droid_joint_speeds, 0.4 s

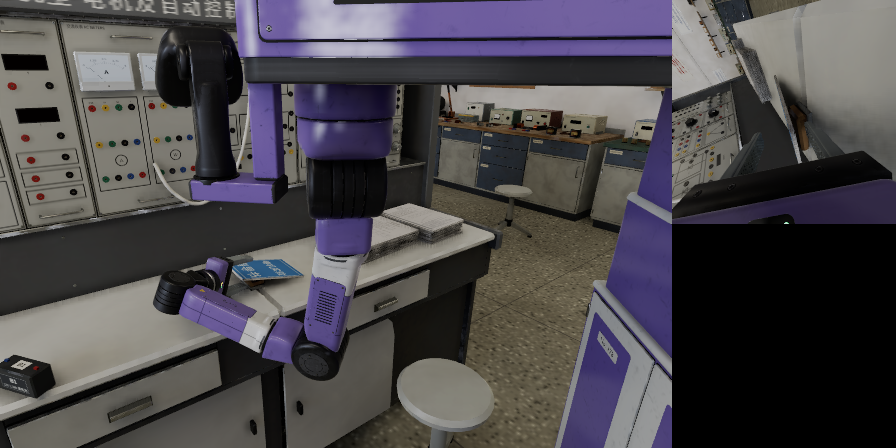R joints 75 10 -69 107 -68 -105 -8, 635 -340 62, -23 -94 -27, 22 22 -95, 70. Torso joints 398. Camera 222 626 582, 15 -93 -35, -99 -16 0

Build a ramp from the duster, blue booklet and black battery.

[-0.03, 0.00, 0.00, 0.02, 0.00, -0.04, -0.01, 0.23, 0.000]
